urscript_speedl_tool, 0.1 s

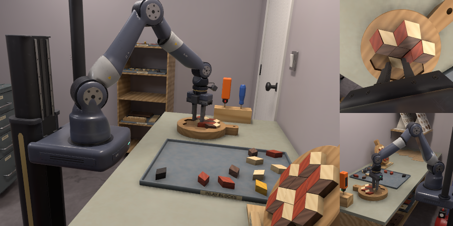R 142 343 1164, 0 100 0, 77 0 -63, 32. Base. Camera 404, 1 27 96, 100 -4 0

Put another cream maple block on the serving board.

speedl(in_tool([-0.008, 0.012, -0.062, 0.00, 0.00, 0.00]), a=5)
rq_move(156)
set_base([0.000, 0.000, 0.00])
